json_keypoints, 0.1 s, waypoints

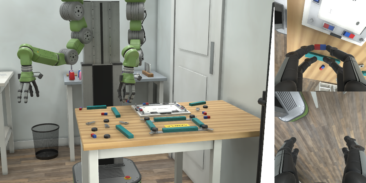R 306 -464 74, 0 1 -100, 92 -38 0, 126, tips 18 -74 147, 18 74 147, -18 74 147, -18 -74 147. L 447 55 66, 4 -12 -99, 95 31 0, 28, tips 19 21 147, 18 -23 147, -18 -16 145, -18 16 146. Base. Camera 2313 -312 509, -95 22 -20, 23 97 0
{"right": {"points": [306.6, -464.9, 193.6, 238.8, -436.2, 74.0, 373.7, -492.3, 73.3], "thumb": [18.4, -73.8, 146.7], "index": [18.4, 73.7, 146.7], "middle": [-18.4, 73.7, 146.7], "ring": [-18.4, -73.7, 146.7]}, "left": {"points": [442.1, 70.0, 185.5, 470.0, 62.9, 66.5, 424.0, 48.0, 66.4], "thumb": [18.5, 21.4, 146.8], "index": [18.4, -22.9, 146.6], "middle": [-18.4, -16.3, 145.3], "ring": [-18.4, 15.7, 145.6]}, "base": [0.0, 0.0, 0.000]}

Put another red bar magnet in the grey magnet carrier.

{"right": {"points": [307.3, -465.3, 193.0, 239.5, -436.6, 73.4, 374.4, -492.6, 72.6], "middle": [-18.4, 73.6, 146.7]}, "left": {"points": [446.0, 118.4, 173.2, 463.1, 104.2, 54.1, 430.3, 103.5, 54.0], "thumb": [18.5, 17.7, 145.6], "index": [18.4, -18.5, 145.7], "middle": [-18.4, -17.7, 145.5], "ring": [-18.4, 17.2, 145.6]}, "base": [-0.6, -0.4, 0.000]}
